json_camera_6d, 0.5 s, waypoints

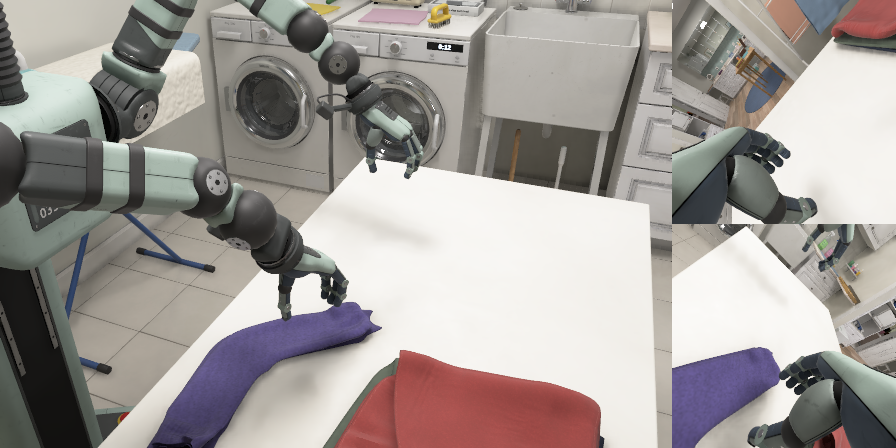R -41 113 874, -2 87 50, 78 -30 55, 58, tips 12 4 105, 18 75 105, 3 75 105, -11 76 102. L 96 -96 1072, 2 86 51, -95 -15 28, 49, tips 12 -8 105, 18 -70 106, 3 -70 105, -11 -71 102. Base. Camera 640, -1 -86 -51
{"right": {"position": [-0.041, 0.113, 0.874], "rotation": [-0.631, -0.398, 0.666, 0.776, -0.301, 0.555], "gripper": 0.058, "thumb": [0.012, 0.004, 0.105], "index": [0.018, 0.075, 0.105], "middle": [0.003, 0.075, 0.105], "ring": [-0.011, 0.076, 0.102]}, "left": {"position": [0.096, -0.096, 1.072], "rotation": [-0.322, 0.487, -0.812, -0.947, -0.150, 0.285], "gripper": 0.049, "thumb": [0.012, -0.008, 0.105], "index": [0.018, -0.070, 0.106], "middle": [0.003, -0.070, 0.105], "ring": [-0.011, -0.071, 0.102]}, "base": [0.000, 0.000, 0.000]}

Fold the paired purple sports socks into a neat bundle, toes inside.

{"right": {"position": [0.009, 0.098, 0.929], "rotation": [-0.508, -0.436, 0.743, 0.860, -0.215, 0.462], "gripper": 0.065, "thumb": [0.012, 0.001, 0.105], "index": [0.018, 0.079, 0.105], "middle": [0.004, 0.078, 0.105], "ring": [-0.011, 0.079, 0.102]}, "left": {"position": [0.088, -0.119, 1.091], "rotation": [-0.426, 0.464, -0.777, -0.905, -0.209, 0.371], "gripper": 0.050, "thumb": [0.013, -0.008, 0.105], "index": [0.018, -0.070, 0.106], "middle": [0.003, -0.071, 0.105], "ring": [-0.011, -0.070, 0.102]}, "base": [0.000, 0.000, 0.000]}
